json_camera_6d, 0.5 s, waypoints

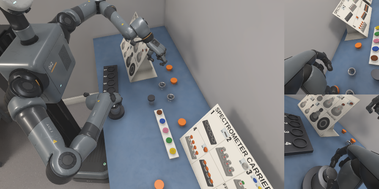R -158 60 1100, -1 52 85, 68 -62 38, 14, tips 16 25 108, 26 66 109, 6 45 63, -14 43 56. L 84 -177 1072, 6 62 78, -89 -33 32, 22, tips 18 -19 108, 26 -73 109, 6 -44 75, -13 -40 67. Camera 1768, -6 -62 -78
{"right": {"position": [-0.158, 0.060, 1.100], "rotation": [-0.731, -0.586, 0.350, 0.683, -0.621, 0.384], "gripper": 0.014, "thumb": [0.016, 0.025, 0.108], "index": [0.026, 0.066, 0.109], "middle": [0.006, 0.045, 0.063], "ring": [-0.014, 0.043, 0.056]}, "left": {"position": [0.084, -0.177, 1.072], "rotation": [-0.455, 0.712, -0.534, -0.889, -0.325, 0.323], "gripper": 0.022, "thumb": [0.018, -0.019, 0.108], "index": [0.026, -0.073, 0.109], "middle": [0.006, -0.044, 0.075], "ring": [-0.013, -0.040, 0.067]}}

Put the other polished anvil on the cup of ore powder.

{"right": {"position": [-0.156, 0.063, 1.102], "rotation": [-0.731, -0.581, 0.358, 0.682, -0.622, 0.384], "gripper": 0.000, "thumb": [0.019, 0.040, 0.102], "index": [0.025, 0.051, 0.102], "middle": [0.006, 0.045, 0.063], "ring": [-0.013, 0.042, 0.056]}, "left": {"position": [0.084, -0.177, 1.072], "rotation": [-0.455, 0.712, -0.534, -0.889, -0.325, 0.323], "gripper": 0.023, "thumb": [0.018, -0.020, 0.108], "index": [0.027, -0.073, 0.109], "middle": [0.006, -0.043, 0.074], "ring": [-0.013, -0.040, 0.067]}}
